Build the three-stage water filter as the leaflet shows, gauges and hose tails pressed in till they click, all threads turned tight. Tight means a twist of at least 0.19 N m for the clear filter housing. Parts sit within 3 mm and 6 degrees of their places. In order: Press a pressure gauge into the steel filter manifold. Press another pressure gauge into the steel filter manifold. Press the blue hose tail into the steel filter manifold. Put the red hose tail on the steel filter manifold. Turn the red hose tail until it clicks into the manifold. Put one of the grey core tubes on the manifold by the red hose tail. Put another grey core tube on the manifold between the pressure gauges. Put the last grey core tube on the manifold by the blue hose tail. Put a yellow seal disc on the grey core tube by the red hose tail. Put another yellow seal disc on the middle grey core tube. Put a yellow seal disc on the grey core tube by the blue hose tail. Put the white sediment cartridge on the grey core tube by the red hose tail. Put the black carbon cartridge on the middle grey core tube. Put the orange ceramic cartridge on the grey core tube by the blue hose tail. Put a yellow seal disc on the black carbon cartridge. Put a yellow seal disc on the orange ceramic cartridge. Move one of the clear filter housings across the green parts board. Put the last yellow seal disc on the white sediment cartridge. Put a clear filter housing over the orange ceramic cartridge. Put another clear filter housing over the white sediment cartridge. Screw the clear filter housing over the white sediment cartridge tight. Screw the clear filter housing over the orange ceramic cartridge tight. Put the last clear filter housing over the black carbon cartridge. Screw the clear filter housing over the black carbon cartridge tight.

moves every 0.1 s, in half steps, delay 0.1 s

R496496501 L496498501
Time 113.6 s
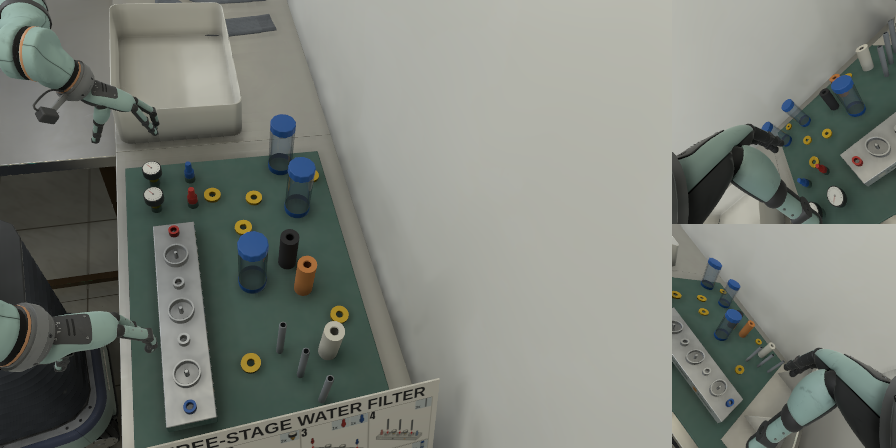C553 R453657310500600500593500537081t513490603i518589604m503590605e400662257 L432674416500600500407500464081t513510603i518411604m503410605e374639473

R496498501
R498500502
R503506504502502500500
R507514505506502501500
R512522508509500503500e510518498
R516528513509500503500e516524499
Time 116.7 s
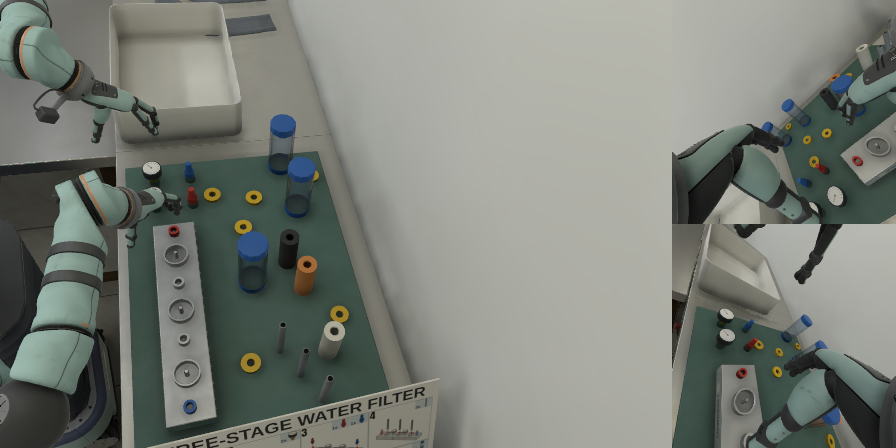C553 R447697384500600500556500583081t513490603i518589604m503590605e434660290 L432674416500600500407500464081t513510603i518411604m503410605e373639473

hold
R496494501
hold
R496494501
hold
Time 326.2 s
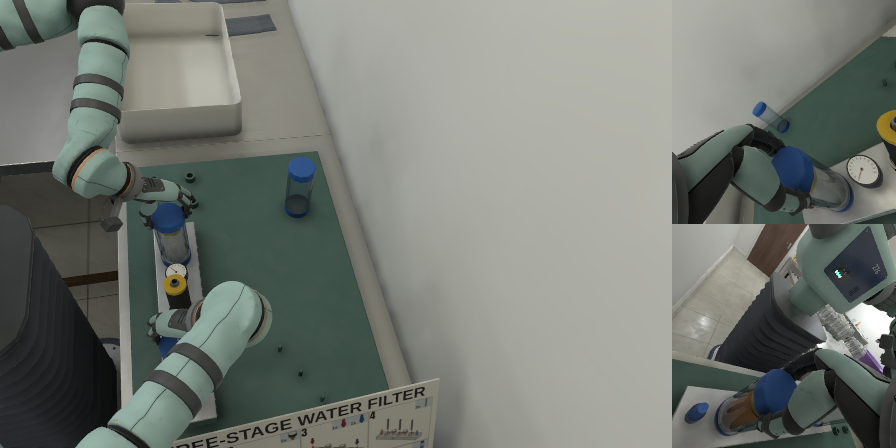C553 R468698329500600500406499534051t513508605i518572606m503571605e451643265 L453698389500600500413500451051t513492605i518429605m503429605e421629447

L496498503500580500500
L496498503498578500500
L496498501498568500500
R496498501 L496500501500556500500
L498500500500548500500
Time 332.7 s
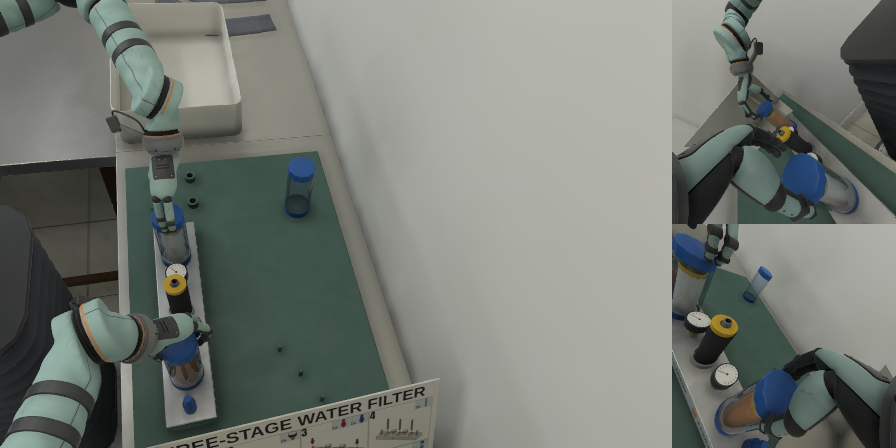C553 R467699329500600500587500549050t509508604i519571605m504571605e438637245 L453692389500600500476500597067t513501605i517421605m504421605e405635468

R500496500500544500500
R500496498500544500500t512526495i497486498 L498498500
R498496498500544500500
R498496500498538500500t517527495m500492499
R498496500500494500500
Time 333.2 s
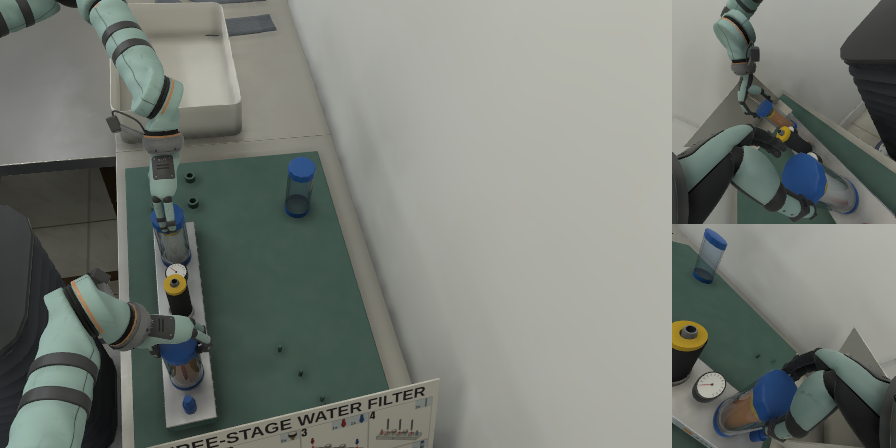C553 R468699329501600501599499513049t503509604i520570605m504570605e444639252 L453692389500600500476500597067t513501605i517421605m504421605e405635468

Rt521526495
hold
hold
Rt517526494i497484498m499493499
R499496504500500500500
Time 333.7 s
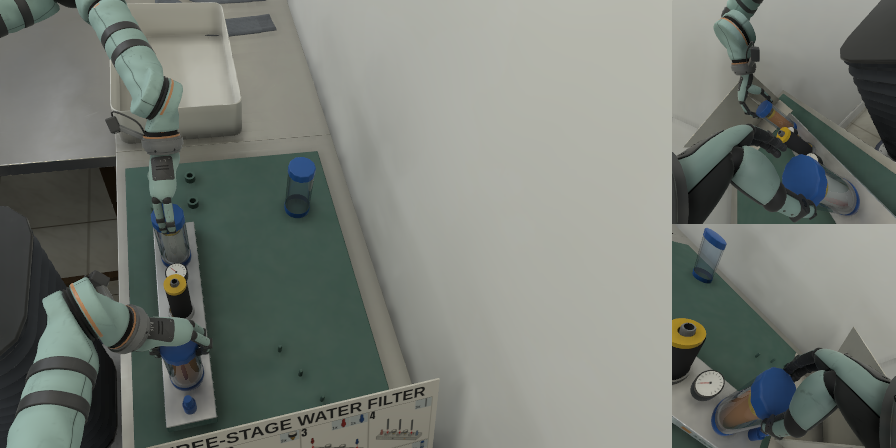C553 R468699328501600500599499516049t508509604i519571605m504569605e443639251 L453692389500600500477500597067t513501605i517421605m504421605e404635468

hold
hold
hold
Rt514523496i498487499m500495499
Rt506509500i499495500m500498500
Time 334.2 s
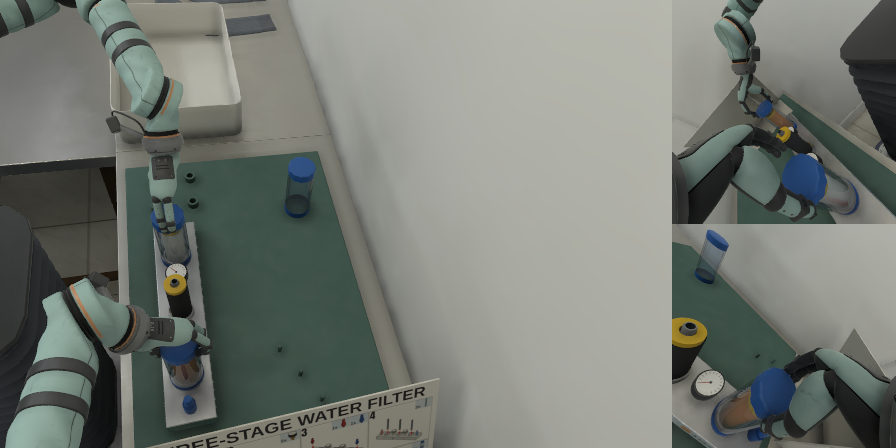C553 R468699328501600500598499518049t509509604i518571605m502569605e443639251 L453692389500600500476500597067t513501605i517421605m504421605e404635468

Rt500499500i500501500m500501500
Rt500499500i500501500
Rt501499500i500502500m500502500
Rt502499500i500503500m500503500
Rt502496500i500505500m500505500
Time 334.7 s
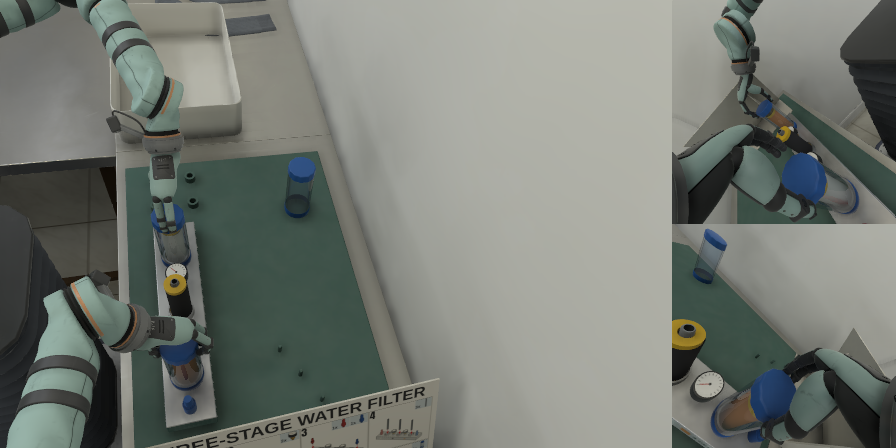C553 R468698329501600501599499517053t506505604i518573605m502570605e443639251 L453692389500600500476500597067t513501605i517421605m504421605e404635468

R496498501t505491500i500508500m501509500
Rt506492500i500505500m501506500
Rt504496500i500502500m501504500
Rt502501501
hold
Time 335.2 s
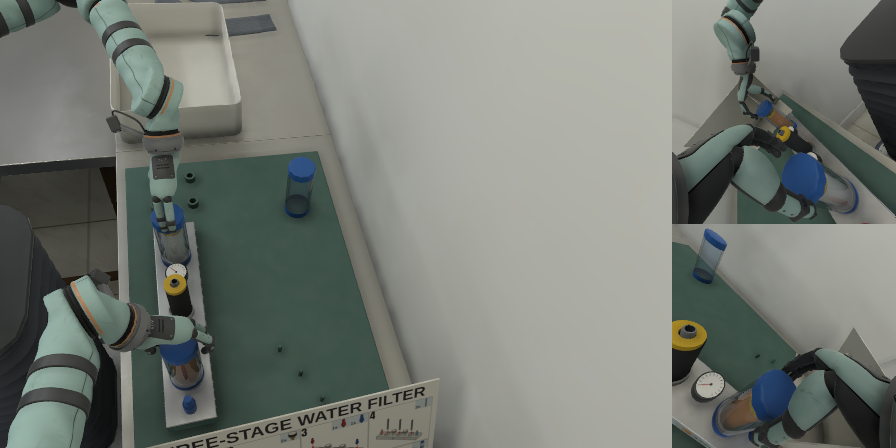C553 R468698329501600501599499516068t512498604i518579605m503578605e443639251 L453692389500600500476500597067t513501605i517421605m504421605e404635468

hold
Rt500501500
hold
hold
hold
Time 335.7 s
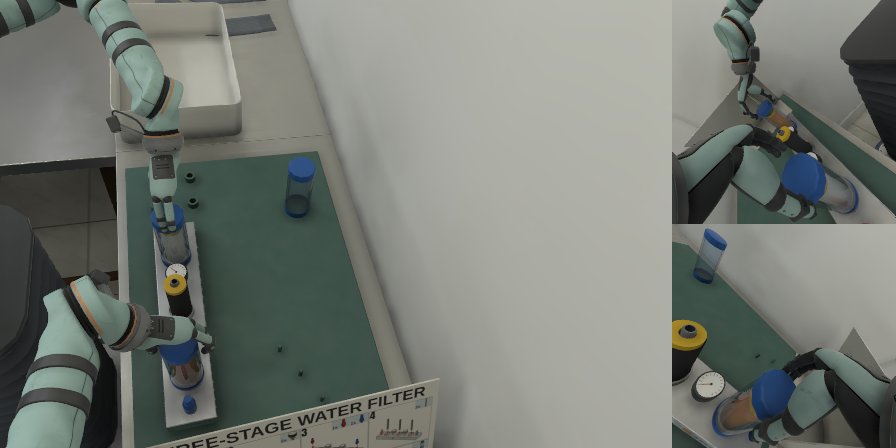C553 R468698329501600501599499516066t513500605i518579605m503578605e443639251 L453692389500600500476500597067t513501605i517421605m504421605e404635468

hold
R498496498500502500500
hold
hold
R498478502 L508486509500494500500
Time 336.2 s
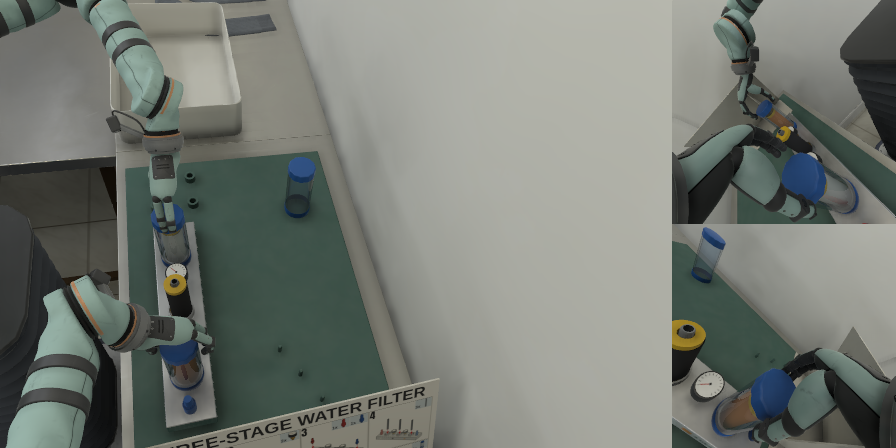C553 R468698328501600501599499516066t513500605i518579605m503578605e443639251 L453692389500600500476500597067t513501605i517421605m504421605e404635468

R500456502 L521474517500486500500
R512438500500492500500 L540472530500478500500
R527426493500484500500 L554478542500470500500
R547424488500476500500 L558484543500466500500
R560426484500470500500 L558490543502466498500
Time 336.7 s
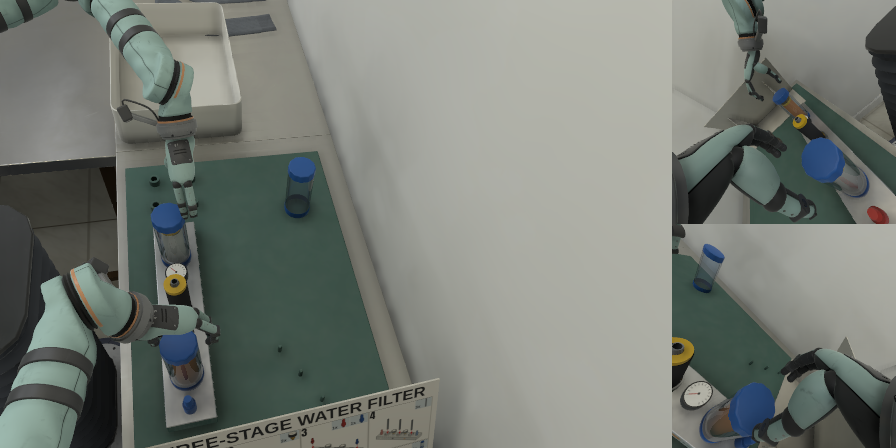C553 R471686328501600501598499522066t513500605i518579605m503578605e440631249 L461687396499600499461500592067t513501605i517421605m504421605e404632468

R566430481500468500500 L558496541502466498500
R568434480500466500500 L553498540500464500500
R567432478500466500500 L551500538500464500500
R565432477498468500500 L549502536502466498500e512490488
R561436477498470498500 L549504536502466498500
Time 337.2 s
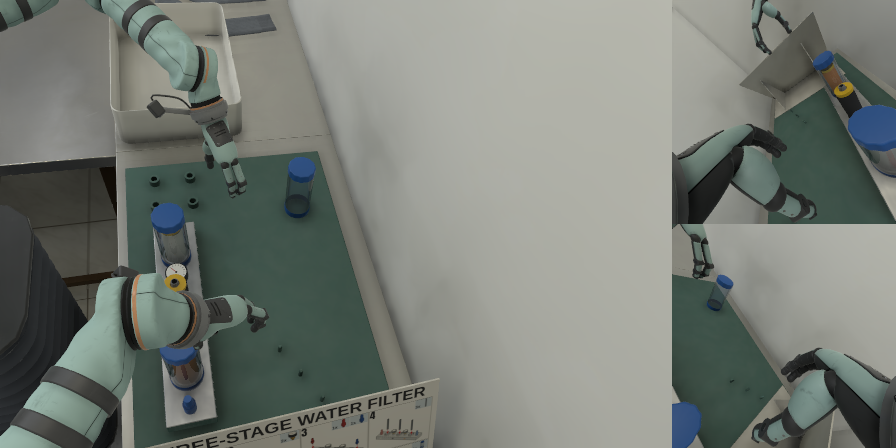C553 R491666322499600500585500552066t513500605i518579605m503578605e436624245 L479687408499600499431500572067t513501605i517421605m504421605e405630467

R557442478500474498500 L549506538502464498500
R547458480500482498500 L549508536502466498500
R535472482500490498500 L549508536502466500500
R518486489 L549510538500464500500
L551512538500464498500
